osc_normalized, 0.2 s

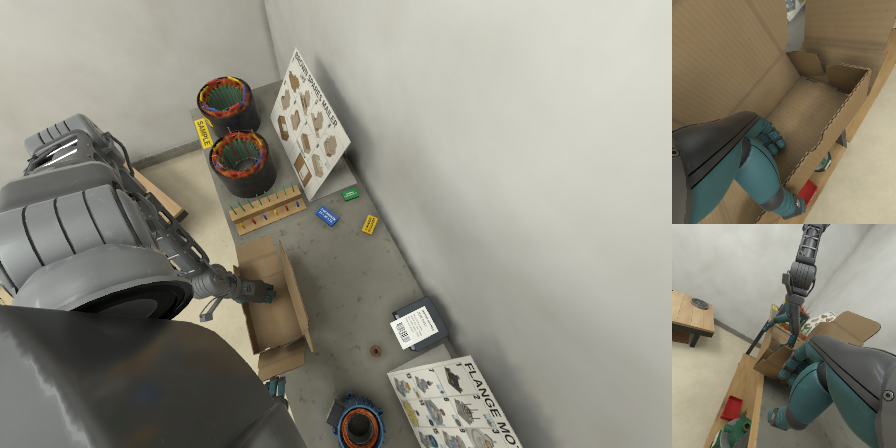R -21 16 79, 12 29 -95, 36 88 32, 42, tips 15 19 125, 21 76 126, 4 75 125, -12 76 122. L 42 279 28, -22 15 -96, -79 55 26, 71, tips 15 -4 124, 21 -92 125, 4 -89 125, -12 -86 122. Base. Head 55 69. Camera 192 46 931, 21 30 -93, 82 -57 0

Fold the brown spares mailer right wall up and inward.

[0.101, 0.133, 0.061, -0.032, 0.009, 0.081, 0.12, 0.000, 0.000, 0.000, 0.000, 0.000, 0.000, 0.000, 0.000, 0.000, 0.000, 0.000, 0.000, 0.000, 0.000, 0.000, 0.000, 0.000, 0.000, -0.47, 0.000, 0.000, 0.000, 0.000, 0.000, 0.000, 0.000, 0.000, 0.000, 0.000, 0.000, 0.000, 0.000, 0.000, 0.000, 0.000, 0.000]
